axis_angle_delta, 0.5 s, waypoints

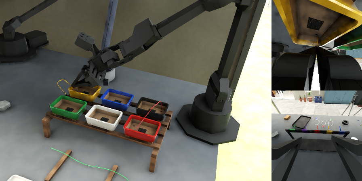R 279 -491 197, 83 16 -53, 23 -97 6, 66. L 267 69 121, 34 -70 -63, 90 43 1, 0. Camera 788 524 542, -76 -35 -54, -46 88 8

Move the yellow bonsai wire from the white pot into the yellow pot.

right position: 0.0 0.0 0.0; rotation: -0.96 -0.20 -0.21 0.1
left position: -0.1 -0.1 -0.2; rotation: 0.47 0.84 0.27 0.2; gripper: 2.1
